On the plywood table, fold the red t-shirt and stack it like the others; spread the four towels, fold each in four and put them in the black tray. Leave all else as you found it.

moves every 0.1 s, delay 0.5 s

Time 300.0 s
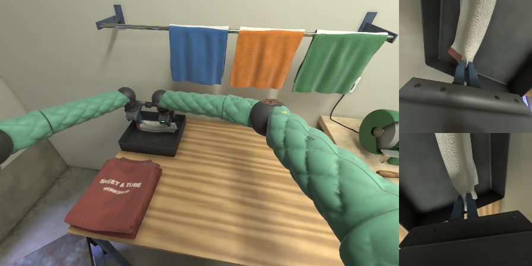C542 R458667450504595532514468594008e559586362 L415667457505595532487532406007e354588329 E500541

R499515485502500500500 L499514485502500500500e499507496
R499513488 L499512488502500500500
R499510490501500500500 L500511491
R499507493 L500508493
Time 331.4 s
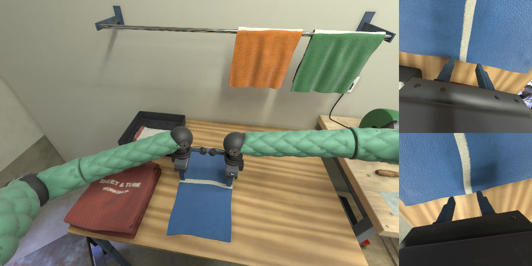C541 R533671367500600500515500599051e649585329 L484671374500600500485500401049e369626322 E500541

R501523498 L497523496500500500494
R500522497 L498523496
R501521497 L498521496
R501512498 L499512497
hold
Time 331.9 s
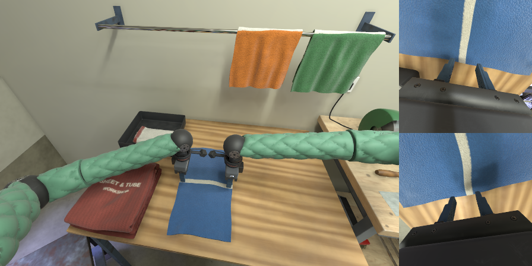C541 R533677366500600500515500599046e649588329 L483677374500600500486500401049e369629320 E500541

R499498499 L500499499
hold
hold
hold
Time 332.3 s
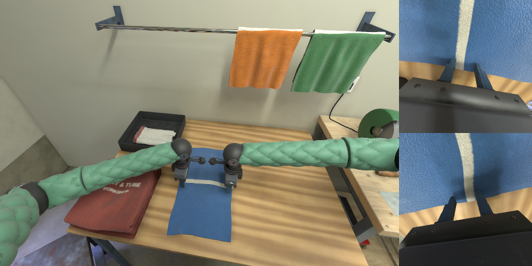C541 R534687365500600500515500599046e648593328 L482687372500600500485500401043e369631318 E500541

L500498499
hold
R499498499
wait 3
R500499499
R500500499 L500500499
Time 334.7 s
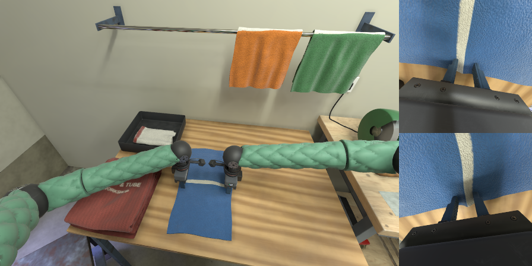C541 R534688366500600500515500599035e648593328 L483688373501600500486500401034e369632318 E500541

R500501499500500499490
R500501499500500499490
R500502499500500500504
hold
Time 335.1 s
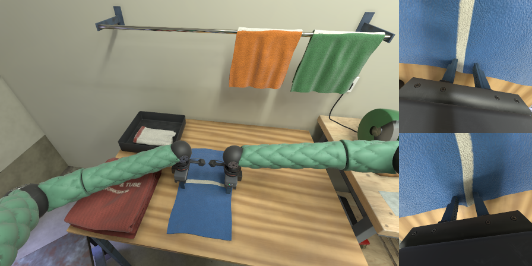C541 R534688366500600500515500599037e648593328 L483688373501600500486500401036e369632318 E500541

R500501499
hold
R500501499500500500490 L499502499500500500490
R500501499500500500490 L499502499500500500490
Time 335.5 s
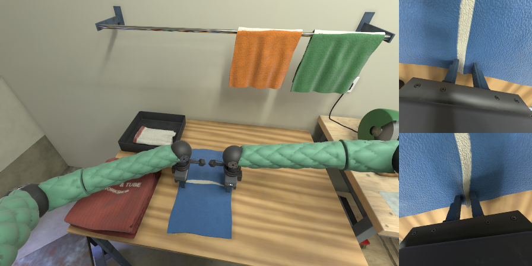C541 R534688366500600500515500599022e648593329 L483688373501600500486500401031e369632318 E500541

R500502499501500500490 L499501499500500500490
L500501499500500500504
R500501498500500500504
hold
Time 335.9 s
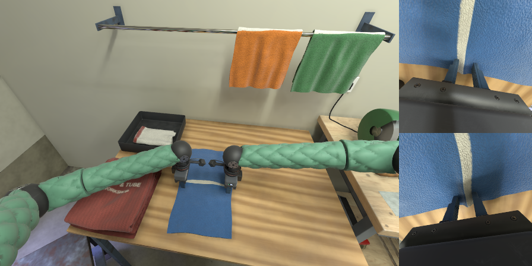C541 R534688366500600500515500599031e648593328 L483688373501600500486500401025e369632318 E500541

hold
hold
R500502499500500499490 L499502498500500500490
R500502499500500499490 L499501499500500500490
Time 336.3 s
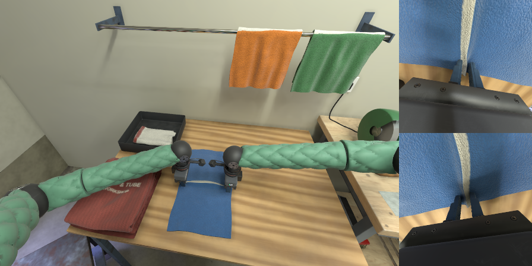C541 R534688366500600500515500599021e648593328 L483688373501600500486500401015e369632318 E500541

R500501499500500500500 L499501499500500500490
R500501499500500500503 L500502499500500500503
R500502499500500500495 L500501499500500500495
R500502499500500500491 L500501499500500500491
R500501499500500500496 L500502499500500500491
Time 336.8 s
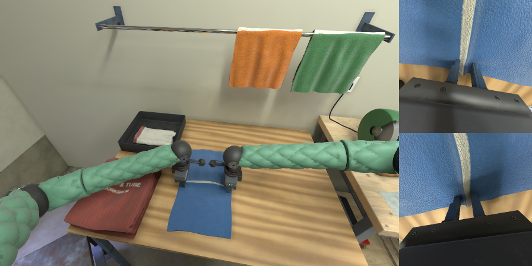C541 R534688366500600500515500599016e647593329 L483688373501600500486500401015e369632318 E500541

hold
R500502499500500500497 L499501499500500500497
hold
hold
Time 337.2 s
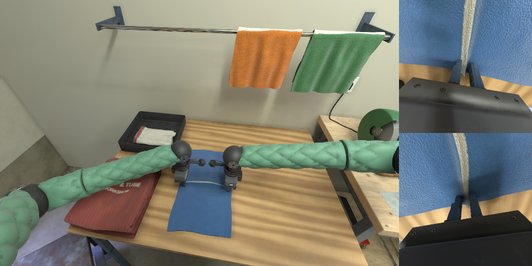C541 R534688366500600500515500599010e648593328 L483688373501600500486500401018e369632318 E500541

R500501498
hold
hold
R500502498500500500490
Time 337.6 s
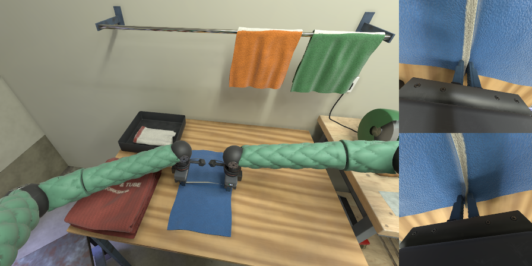C541 R534688366500600500515500599011e648593328 L483688373500600500486500401005e369632318 E500541

hold
hold
hold
hold
hold
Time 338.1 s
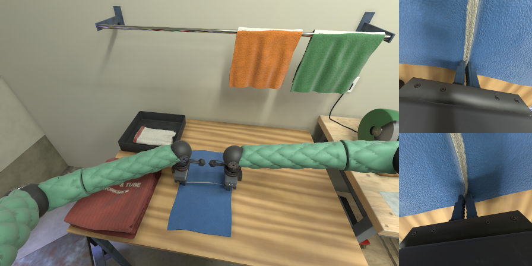C541 R534688366500600500515500599004e648593328 L483688373501600500486500401005e369632318 E500541

hold
hold
hold
hold
L500502499
hold
hold
L500501499
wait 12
L500502498
hold
L499501499
hold
hold
hold
hold
L500502499
hold
hold
L500501499
hold
hold
hold
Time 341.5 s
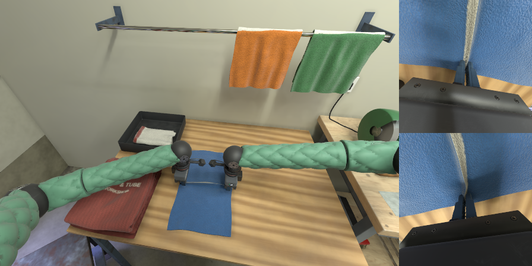C541 R534688366500600500515500599004e648593328 L483688373500600500486500401005e369632318 E500541

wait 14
R499499498500500499500 L499500499
R499496497 L499497500
R500490498 L500490501
R500482500501500500500 L500481502501501500500
R500472502502500499500 L500472503502501500500
R501467503502500499500 L500467503502500500500
R500464505502500500500 L501464504
R501464506502500500500e502482504 L501464505502500500500
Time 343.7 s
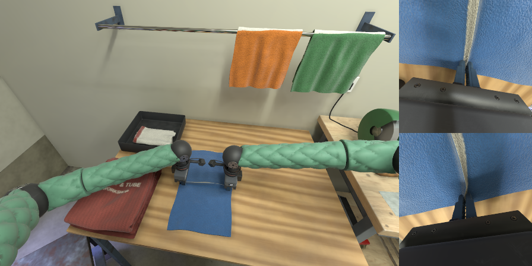C541 R534685365500600500515500599004e648593328 L483685373500600500486500401005e369631318 E500541

R500465506502500499500 L501465506503500499500
R500465507503500499500 L500465507503500499500
R501466508504500499500 L500466508503500500500
R501465509504500500500 L501465509503500500500
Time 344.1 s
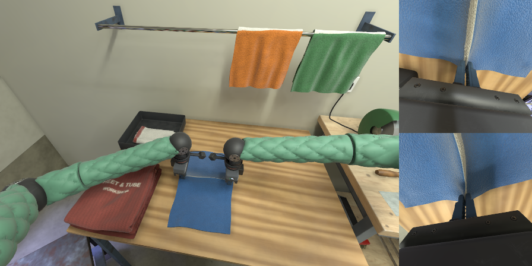C541 R534673367501600503515497599004e650587328 L483673375500600502485502401005e368627321 E500541

R501465510504500500500 L502465510504500499500
R501466510504500499500e500484504 L501467510504500499500
R502470509503500499500e497484505 L501470509503500500500
R501471510504500499500 L501471510503500500500
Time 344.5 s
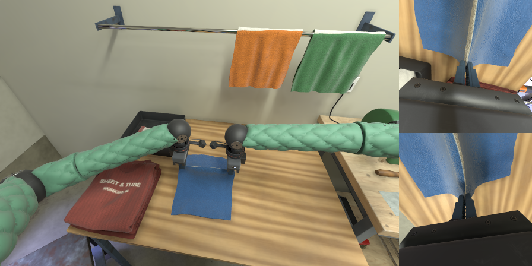C541 R534658370502600507515493599004e652579329 L483659378501600507485507401005e368621325 E500541

R501474510504500499500 L501474509504500499500
R501476509504500499500 L501476508504500499500
R501478508504500500500 L501478508503500500500
R500480508503500500500 L501480508503500500500
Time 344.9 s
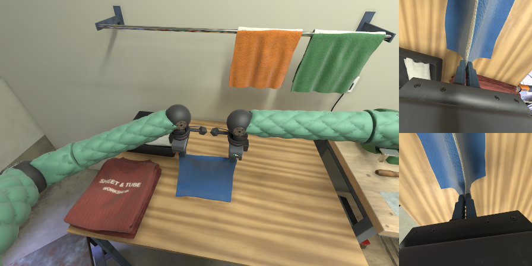C541 R535643375502599512515488598004e653572330 L484643383502599512485512402005e369616329 E500541

R500483508503500499500 L501483509503500499500
R500485508504500499500 L501484508503500499500
R500490505 L500490504
L499496501501500500500
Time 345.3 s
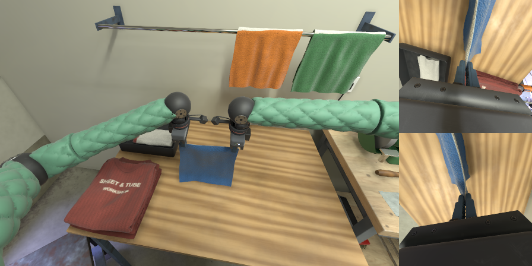C541 R536633380503598517514482597004e653567330 L485634387502599517485517403005e370612333 E500541

L499499499
hold
hold
hold
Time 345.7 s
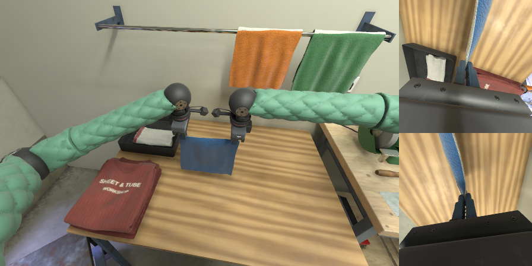C541 R536629383503598521514479597004e653565330 L485629390503598520485520403005e371609334 E500541

hold
hold
hold
hold
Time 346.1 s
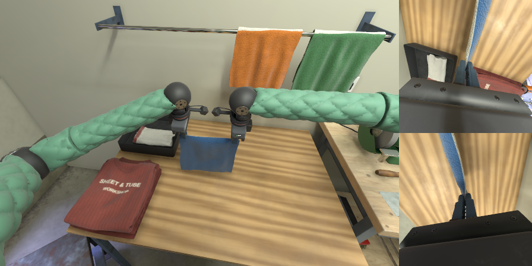C541 R536629383504598521514479597004e653565330 L485629390503598520485520403005e371609334 E500541

hold
hold
hold
hold
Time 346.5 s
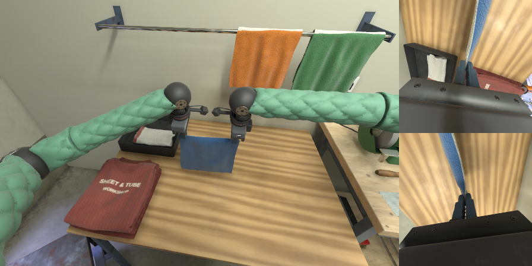C541 R536629383504598521514479597004e653565330 L485629390503598520485520403005e371609334 E500541

hold
hold
hold
hold
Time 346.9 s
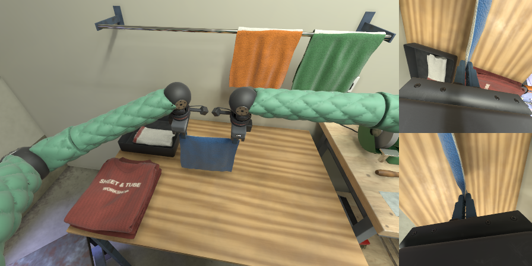C541 R536629383504598521514479597004e653565330 L485629390503598520485520403005e371609334 E500541

hold
hold
hold
R499503496501500500500 L499503496502499500500
R499507493502500500500 L499508494
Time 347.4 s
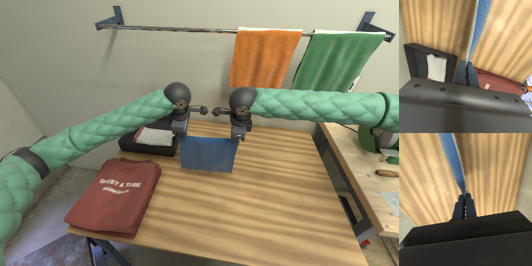C541 R536629383504598521514479597004e653565330 L485629390503598520485520403005e371609334 E500541

R498510490503500500500 L499510491503500500500
R497509489503500500500e498506501 L498509489503500499500
R497510485503500499500e499505501 L497510485503500499500
R497509481503500499500e499507500 L496510482503500500500
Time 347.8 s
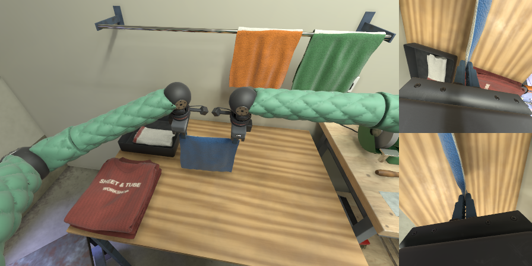C541 R536629383503598521514479597004e653565330 L485629390503598520485521403005e370609334 E500541

R496510478504500500500e499510499 L496510477504500500500
R495511475504500500500e498510500 L496511475504500499500
R496512473504500499500 L495512474504500499500
R496513473505500499500 L495513473504500499500
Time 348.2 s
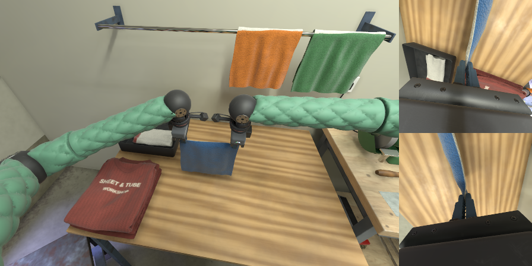C541 R536634379503597524514476596004e654567329 L485634386504597524486525404005e367612330 E500541

R495514473505500499500 L496514472504500499500
R495515471505500499500 L496516471504500500500
R495516471505500499500 L496516471505500500500
R496517472504500499500 L496516472505500499500
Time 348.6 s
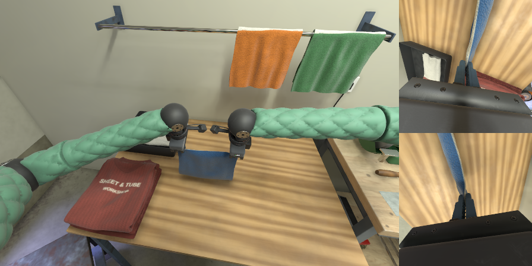C541 R534639369504596529514471595004e654570328 L483639377504595530486530406005e363616325 E500541

R496518473505500499500e493516502 L495518472505500499500
R496519473506500499500 L496520473505500499500
R496521473506500499500 L496521473505500499500
R496522473505500499500 L496522474505500499500
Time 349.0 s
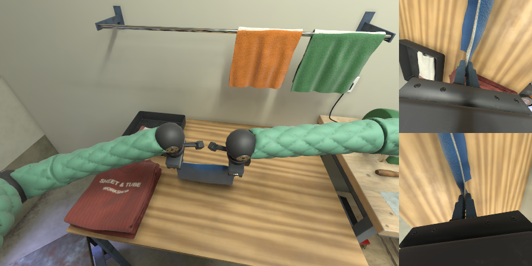C541 R533645358505593536514464592004e653577328 L482646365505593536486536408005e358620318 E500541

R496522476505500499500 L496522476505500500500
R497522477506500499500 L497522477505500500500
R497522479506500499500e491521500 L497522479506500499500e492508482
R497522480506500499500e491520501 L497522480506500499500
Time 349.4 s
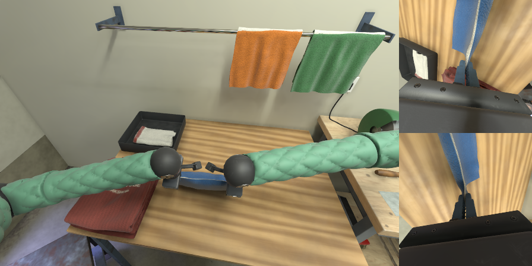C541 R531654346507590543513457589004e650586329 L480654354506590543487543411005e354625309 E500541

R497521482505500499500e491520499 L497521481505500499500
R497521482506500499500e492521499 L498521482505500499500
R498520484506500499500e492519499 L498519485506500499500
R499518486506500499500 L498518486505500500500
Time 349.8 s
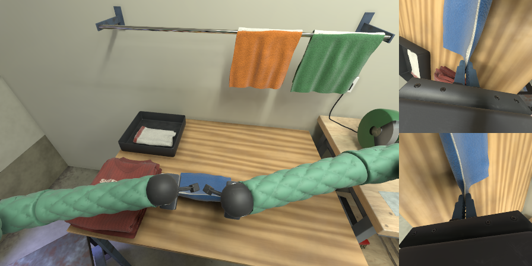C541 R529664336508587550513450586004e646596329 L478665344507586550488550414005e350630300 E500541

R499515489505500500500 L499516488504500500500
R499514490504500500500 L499514490504500499500
R499513492503500499500 L499513491504500499500
R499510493503500499500 L500510493504500500500
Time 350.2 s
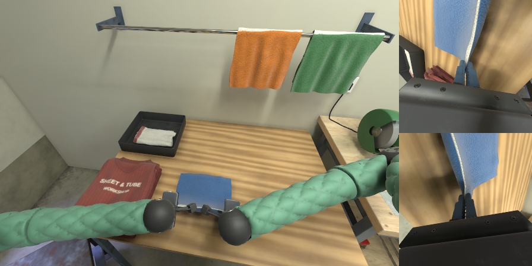C541 R528675328509582557512442581004e641606329 L477675336508581558489558420005e348634292 E500541

R500505495 L500505496502500500500
hold
R500499499501500500500
hold
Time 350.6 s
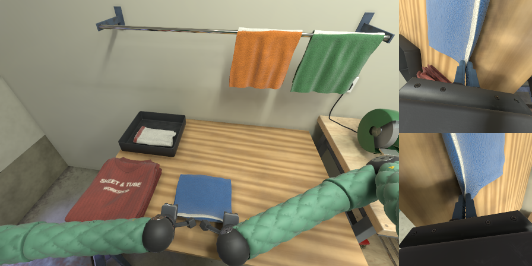C541 R528682324509578562511437577004e638613327 L476682332509578562489563423005e347637286 E500541

hold
hold
hold
R502499500
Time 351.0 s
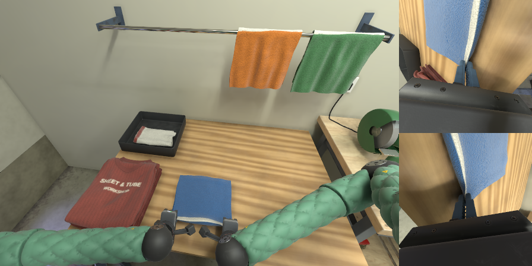C541 R527684323510577563511436576004e638614327 L476684331509577564489564424005e347637285 E500541

L501499500
hold
hold
L500499499
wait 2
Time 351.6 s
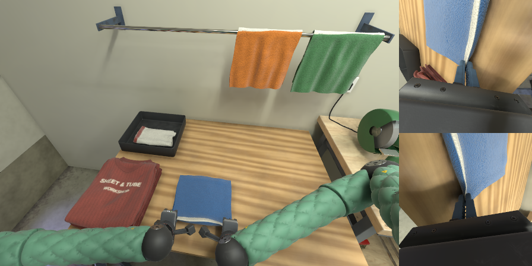C541 R528684323510577563511436576004e638614327 L476684331509577564489564424005e347637285 E500541

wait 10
R501500499500500500510 L501499499500500500504
R500500499500500500512 L501499499500500500511
R500499499 L500499499
R500498499500500500504 L500498498501500500507
R500497495 L500497494500500500500
R499496491499500501504e499498502 L499496491498500501504
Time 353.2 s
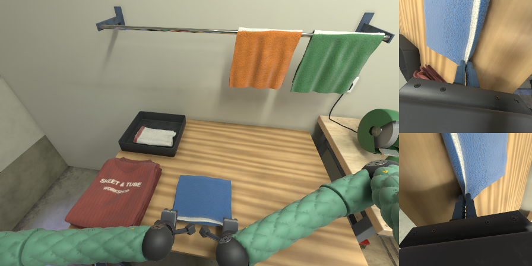C541 R528684323510577563511436576015e638614327 L477684331509577563489564424005e347637285 E500541

R499494488498500501500 L498494489498500501500
R499492490497500500504 L499492490497500500504
R499489494495500501500 L500489493495500500500
R500486498492500501504 L500486498492500501504
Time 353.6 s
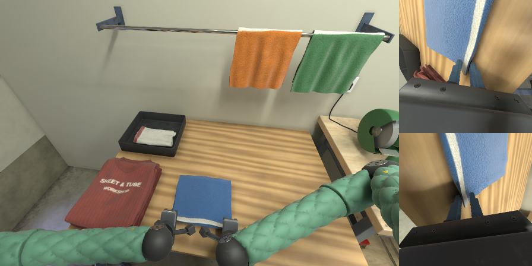C541 R528684323510577563511436576020e638615327 L476684330509577564489564424020e347638285 E500541

R501484500491500501500 L501483500491500502500
R501484501491501502503 L502483501491502502500e505490520
R500485501492506504500 L502485506492507504500
R499487501493512506503 L504488512492512506506
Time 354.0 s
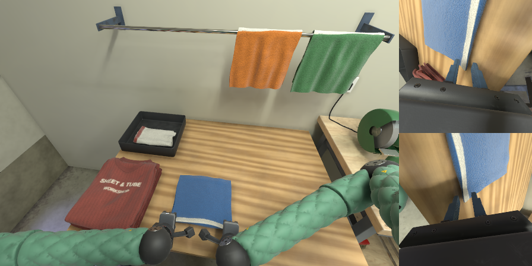C541 R527680319508581558512442580032e638614327 L476680327509581558489559420032e346637285 E500541

R497489501493514507500e507500495 L507489520492514508500
R496490502492515508503e506498496 L509489527493515508500
R495492503492515508500 L511490531493515507500
R494492503493515508503 L512492534492515507506
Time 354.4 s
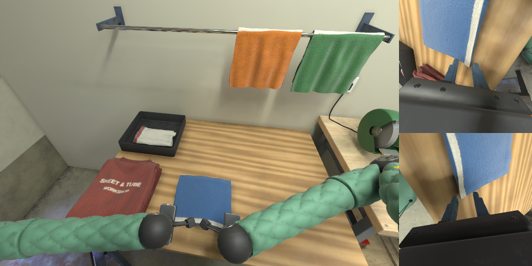C541 R527674319508588548517452586035e642609327 L476674328508587548483549414032e347633293 E500541

R494494503493515507500 L513494532492515507500
R493496503493515507500 L512495529493515507500
R492498503494516506500 L512497525494516506500
R491498503495517505505 L512498523495517505505
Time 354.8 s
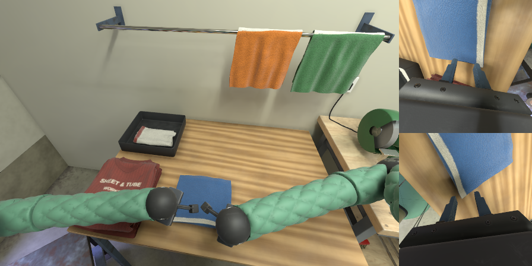C541 R525670321507593535541465584041e644610324 L480670339507593536459536416038e351626306 E500541

R489499504495518504500 L513498522495517504500
R488499504495517504500e491509502 L513498521495517504500
R488499504495517504500e491508502 L514499519495518504500
R487499504495518504505 L514499518495518504505
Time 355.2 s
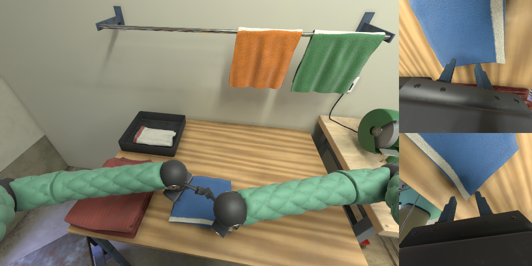C541 R522669322504597524562478575044e644613322 L485669352504597524437522425044e358620319 E500541

R487499505495518504500 L514499515495517503500
R488499504496517504500 L513498512496517503500
R488499503496517503500 L513498510497517503500
R488500503497517501500 L513500508497517502500
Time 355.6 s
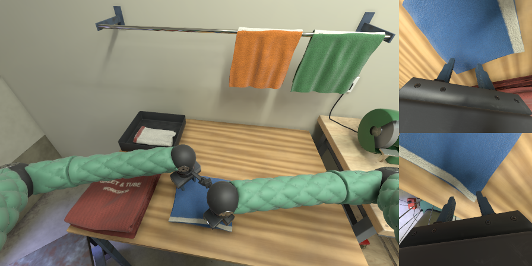C541 R517669324503599514583489554054e640618322 L492669362503599514417510446054e366615328 E500541

R488501503498516501500 L513501507497517501500
R487503504498516501500 L512502507497516501500
R488503504498516501500e488511500 L513503506498516501500
R489504503497517501500e489510500 L513504504498516501500
